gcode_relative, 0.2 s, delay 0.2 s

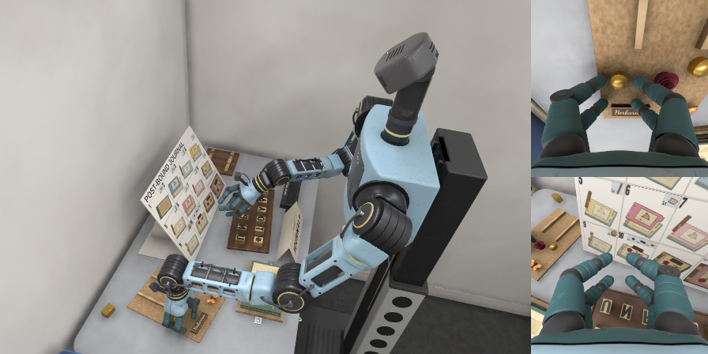R 482 -82 149, 71 27 -65, 36 -93 0, 16, tips 19 -16 131, 19 16 131, -19 16 131, -19 -16 131. L 507 274 22, -7 2 -100, -22 -98 0, 34, tips 18 25 131, 19 -25 131, -19 -25 131, -19 25 131. Base. Camera 254 830 1083, 9 -76 -64, -98 -19 9

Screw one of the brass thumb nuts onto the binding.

T1 G91 G1 X0.7 Y0.0 Z-0.4
T2 G91 G1 X0.2 Y-0.3 Z2.8 A0.0 B0.0 C0.0 S0.0
T2 M100 (thumb) 0.3 -13.9 -3.8
T2 M100 (index) 0.0 19.7 -6.9
T2 M100 (middle) 0.0 20.1 -7.1
T2 M100 (ring) 0.0 -20.3 -7.1
